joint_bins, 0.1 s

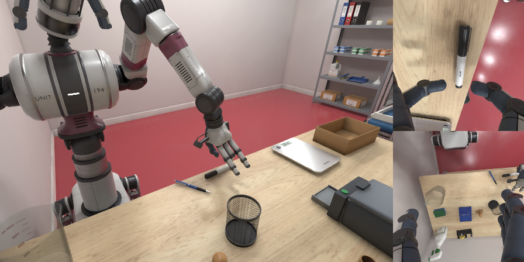R joints 157 -9 48 41 -16 -113 -49, 460 17 503, 0 0 -100, 0 100 0, 126, tips 0 -75 145, 23 74 147, 0 74 147, -23 74 147. L joints 141 -5 -23 109 18 -26 -25, 503 403 58, 5 21 -98, -100 -7 -7, 34, tips 0 27 129, 23 -101 131, 0 -25 130, -23 -103 129. Torso joints 217. Camera 1011 -12 495, -76 47 -45, 52 85 -1

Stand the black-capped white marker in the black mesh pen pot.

128 128 128 128 128 128 128 255 128 128 128 128 128 128 128 128 128 128 128 128 126 122 132 129 131 129 133 69 128 128 128 128 128 128 128 128 128 128 128 128 128
